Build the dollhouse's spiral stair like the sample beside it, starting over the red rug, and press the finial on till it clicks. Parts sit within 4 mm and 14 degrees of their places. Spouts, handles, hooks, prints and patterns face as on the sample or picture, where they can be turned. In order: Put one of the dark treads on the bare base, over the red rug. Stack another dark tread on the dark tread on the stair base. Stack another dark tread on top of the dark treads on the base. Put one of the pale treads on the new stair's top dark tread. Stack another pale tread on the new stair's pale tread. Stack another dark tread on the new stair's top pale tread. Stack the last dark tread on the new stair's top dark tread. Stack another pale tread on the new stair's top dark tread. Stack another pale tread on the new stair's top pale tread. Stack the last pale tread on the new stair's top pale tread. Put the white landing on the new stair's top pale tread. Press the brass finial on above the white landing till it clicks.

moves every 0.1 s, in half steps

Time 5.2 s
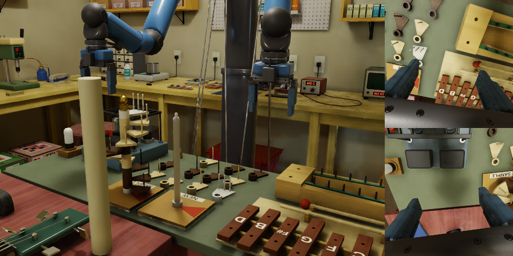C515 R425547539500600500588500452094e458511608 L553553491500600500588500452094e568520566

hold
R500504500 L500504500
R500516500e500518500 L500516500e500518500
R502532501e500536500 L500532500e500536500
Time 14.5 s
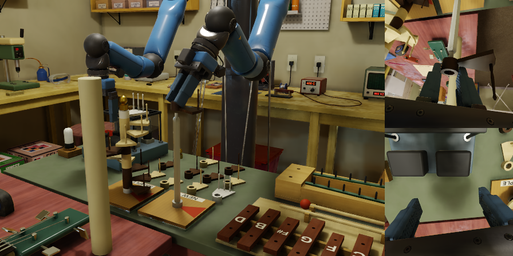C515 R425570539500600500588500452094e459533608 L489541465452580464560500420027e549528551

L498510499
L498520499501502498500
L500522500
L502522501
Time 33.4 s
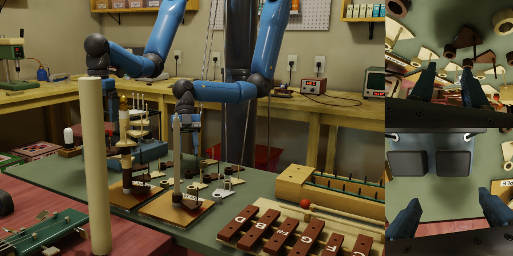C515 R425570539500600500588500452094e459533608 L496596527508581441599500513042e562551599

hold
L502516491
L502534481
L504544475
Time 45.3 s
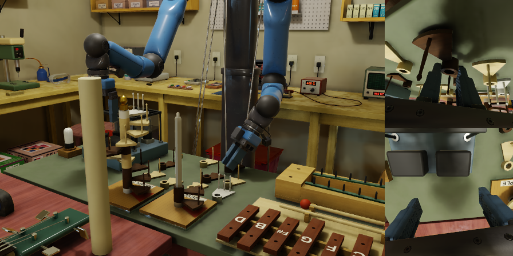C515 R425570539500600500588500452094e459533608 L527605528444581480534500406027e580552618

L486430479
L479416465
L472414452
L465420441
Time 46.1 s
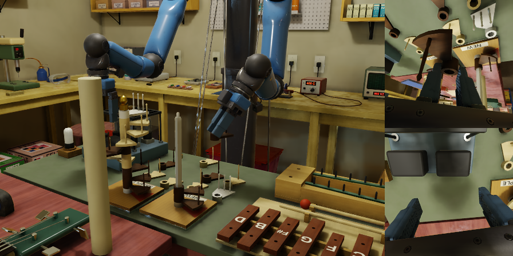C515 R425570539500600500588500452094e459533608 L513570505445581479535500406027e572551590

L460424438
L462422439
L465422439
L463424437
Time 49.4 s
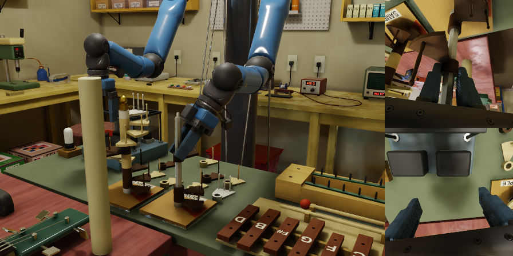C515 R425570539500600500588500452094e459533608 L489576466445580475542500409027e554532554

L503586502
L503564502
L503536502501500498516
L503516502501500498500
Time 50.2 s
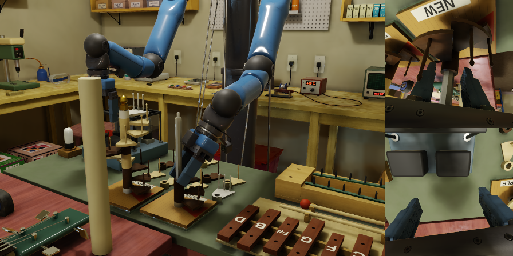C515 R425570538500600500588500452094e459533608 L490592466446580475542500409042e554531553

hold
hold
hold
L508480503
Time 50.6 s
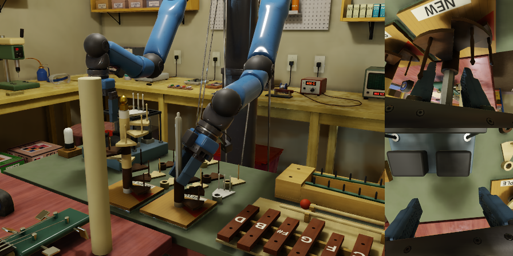C515 R425570539500600500588500452094e459533608 L490591466446580475542500409042e554531553

L517458508
L527436511
L535422517500502500500
L546420526500506500500
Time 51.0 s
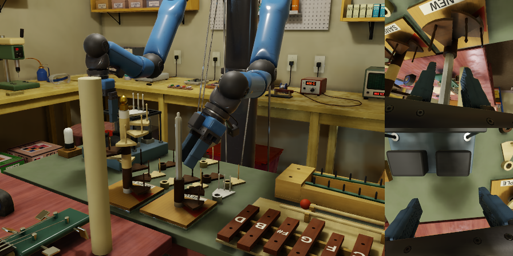C515 R425570538500600500588500452094e458533608 L495578469446580475542500409042e557535558

L553434537500508500500
L547480553500512500500
L536526567500516500500
L524556570502514501500
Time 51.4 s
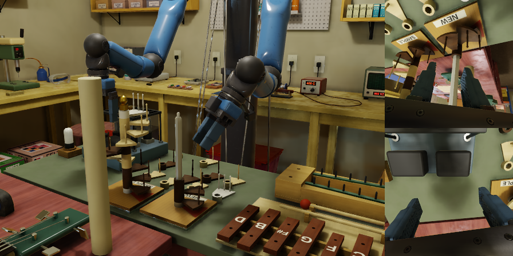C515 R425570539500600500588500452094e459533608 L506573480444580479534499406042e564542566

L512572566502510501500
L501580557500508500500
L491578547
L488564528501502498500
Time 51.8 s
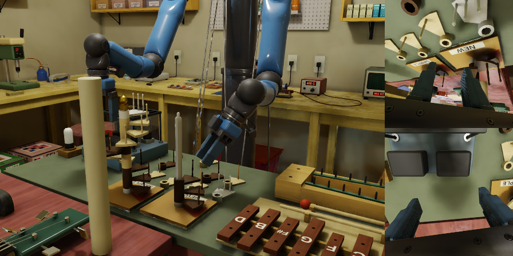C515 R425570539500600500588500452094e459533608 L506590493443580483528500404042e567547578

L487546513
L492522504
hold
L500500500
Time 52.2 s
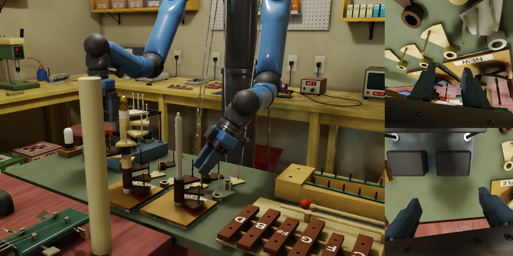C515 R425570538500600500588500452094e459533608 L504596494443581484528500404042e566547579

hold
L500502500
L491516498
L481532495
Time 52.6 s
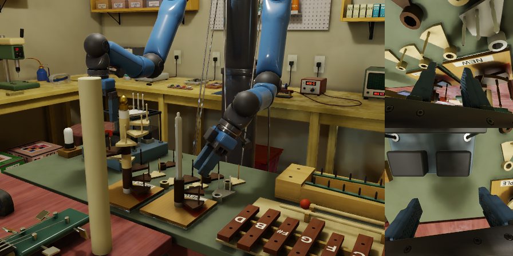C515 R425570539500600500588500452094e459533608 L504597494443581484528500404042e566547578

L475542493
L475546493
L481538495
L490524497
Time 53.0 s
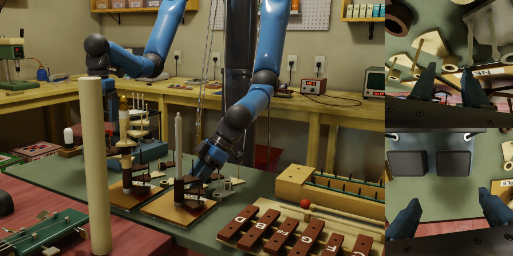C515 R425570539500600500588500452094e459533608 L499606493443581484528500404042e563545574

L496510499
hold
L500498500
L500498500499500502476
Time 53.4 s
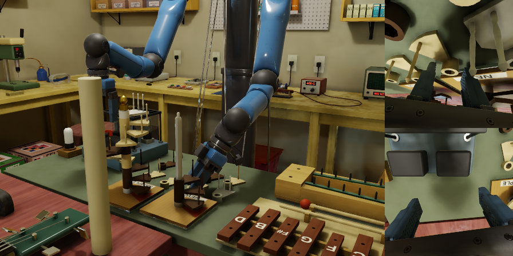C515 R425570539500600500588500452094e459533608 L498609492443581484528500404042e563545574

hold
hold
hold
hold
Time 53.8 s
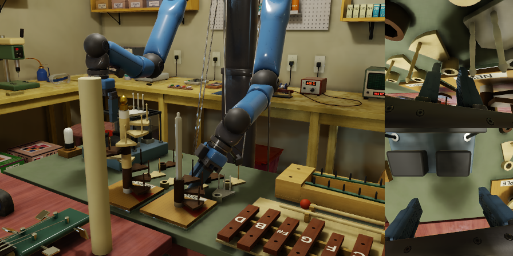C515 R425570539500600500588500452094e459533608 L498608492443580483528500404026e563545574

hold
hold
hold
L500474500500500500504
L502446501500498500500
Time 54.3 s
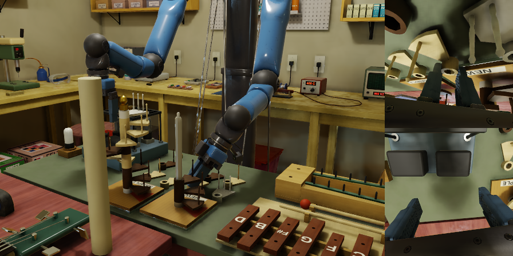C515 R425570538500600500588500452094e459533608 L498604492443580483528500404025e563545574

L503422505500494500500
L505404504500488500500
L502394494500480500500
L495394483501472498500
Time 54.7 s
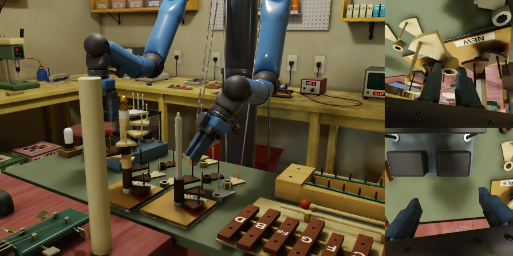C515 R425570539500600500588500452094e459533608 L498583492446580476540500408025e564547578

L489400468501472498500
L486402456500472500500
L486402453500474500500
L488400454500476500500
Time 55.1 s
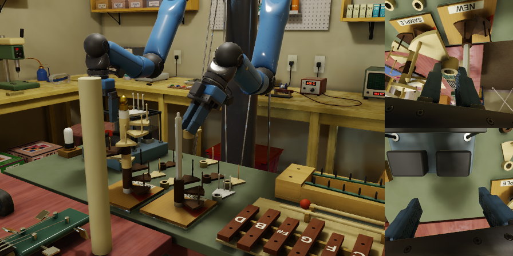C515 R425570538500600500588500452094e459533608 L496561482452581465558500419025e559543571

L491400457500476500500
L491402460500474500500
L488414457500474500500
L485432455500474500500
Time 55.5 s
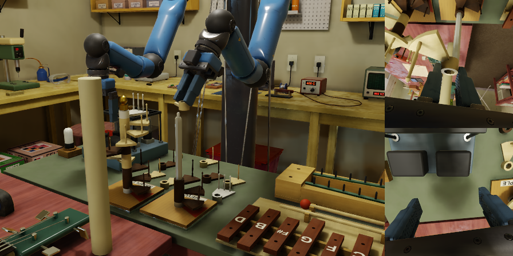C515 R425570539500600500588500452094e459533608 L494543474459581458572500430025e551535560

L485464458500476500500
L485492465497480500500
L487512477497488500500
L496518489500494500500
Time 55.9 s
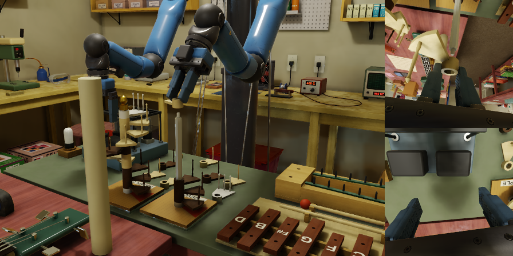C515 R425570538500600500588500452094e459533608 L490540466466581452581500442025e547530555

L500512497
hold
hold
hold
L503508500499498502500
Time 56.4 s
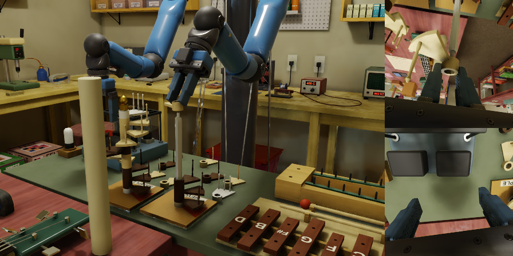C515 R425570539500600500588500452094e459533608 L490541466466581451582500442025e547530555

L503516500499496502500
L503520500
L500518500
L500516500
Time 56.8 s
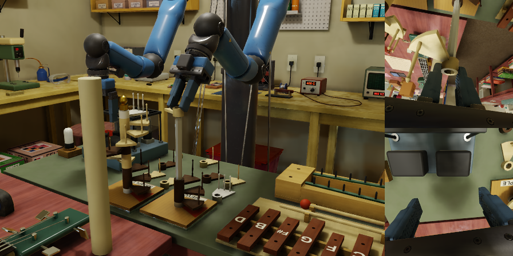C515 R425570539500600500588500452094e459533608 L491545466466580450583500444025e547531557

L499512502
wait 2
L500500500
hold
L500504500
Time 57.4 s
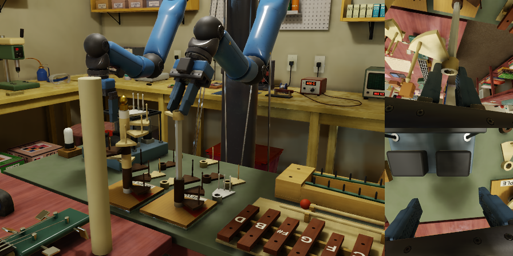C515 R425570539500600500588500452094e459533608 L490547466466580451583500444025e548532558

L500526500
L500552500
L500572500
L500584500
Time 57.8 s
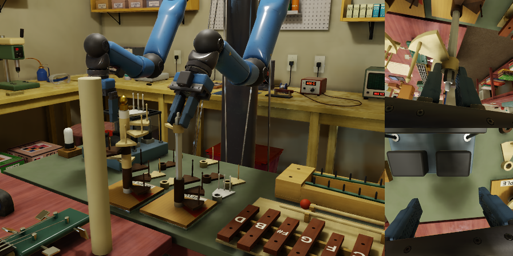C515 R425570539500600500588500452094e459533608 L490557466466580451583500444025e549534560

L500588500
L500586500
L500582500
L500578500
